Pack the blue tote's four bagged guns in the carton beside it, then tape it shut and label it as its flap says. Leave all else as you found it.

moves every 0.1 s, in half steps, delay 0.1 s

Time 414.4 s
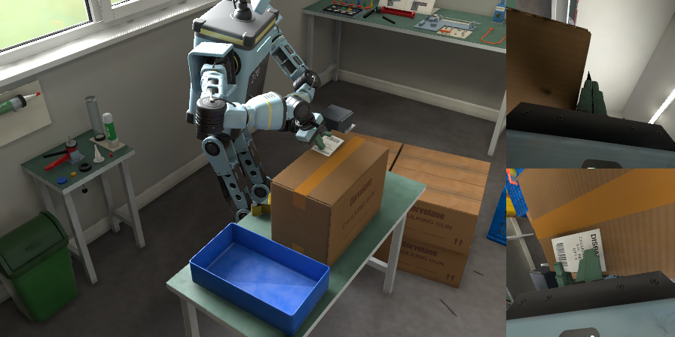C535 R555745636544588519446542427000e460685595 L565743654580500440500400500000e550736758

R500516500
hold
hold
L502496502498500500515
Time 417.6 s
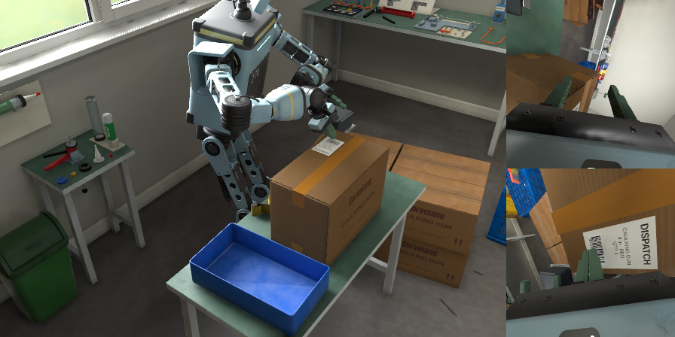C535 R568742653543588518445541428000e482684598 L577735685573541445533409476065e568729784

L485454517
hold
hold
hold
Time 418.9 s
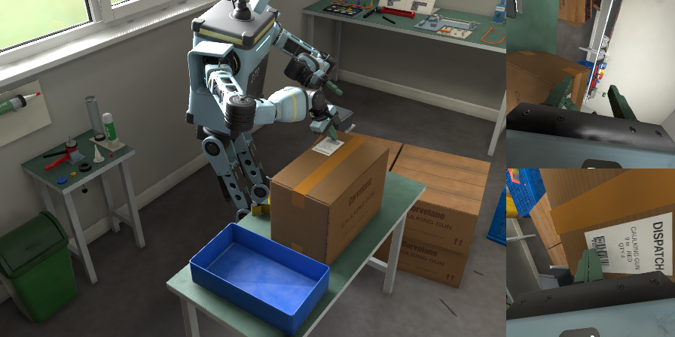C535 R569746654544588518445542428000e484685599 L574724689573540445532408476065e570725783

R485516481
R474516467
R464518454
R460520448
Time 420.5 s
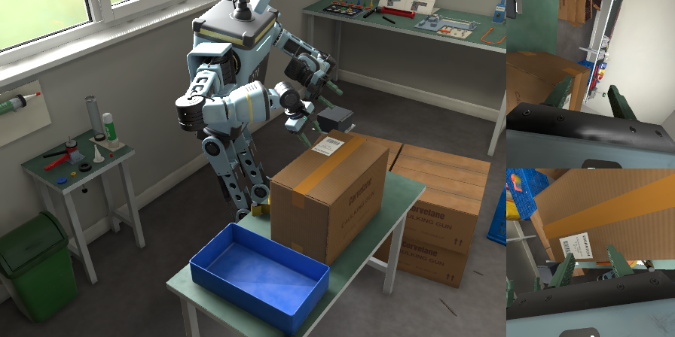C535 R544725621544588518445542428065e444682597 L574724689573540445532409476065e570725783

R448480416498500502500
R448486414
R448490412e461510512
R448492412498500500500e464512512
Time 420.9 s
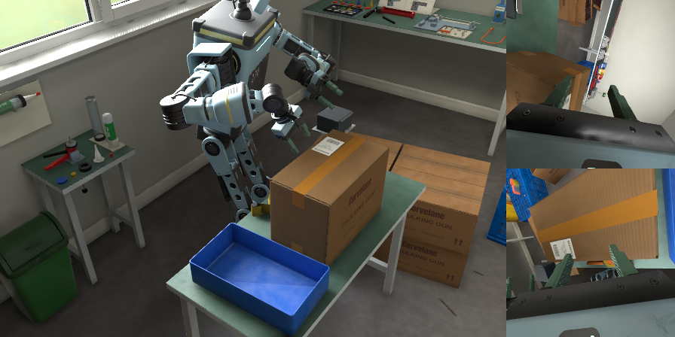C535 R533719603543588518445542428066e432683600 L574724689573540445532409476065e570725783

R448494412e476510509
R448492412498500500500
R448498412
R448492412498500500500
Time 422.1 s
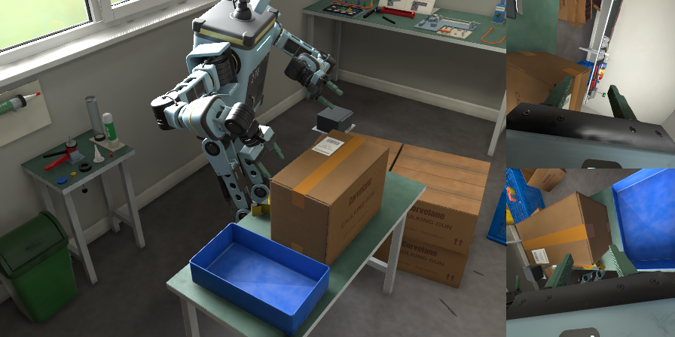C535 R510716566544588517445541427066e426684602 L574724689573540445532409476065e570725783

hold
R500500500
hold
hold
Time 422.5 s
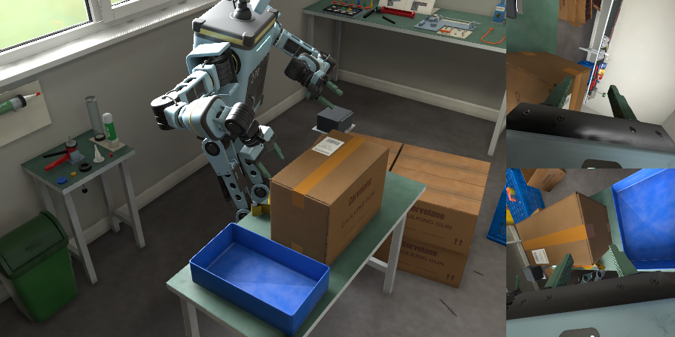C535 R510716566544588517445541427066e426684602 L574724689573540445532409476065e570725783

hold
hold
hold
hold
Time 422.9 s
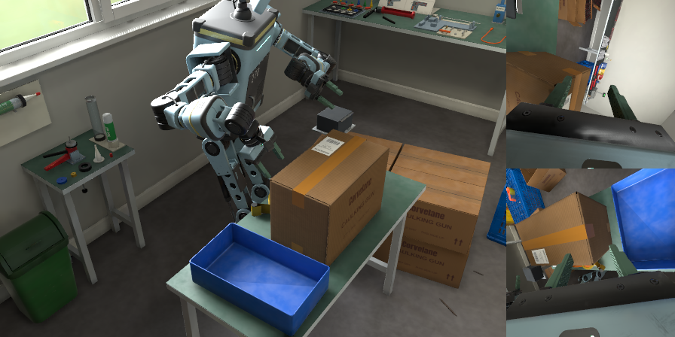C535 R510716566544588517445541427066e426684602 L574724689573540445532409476065e570725783

done
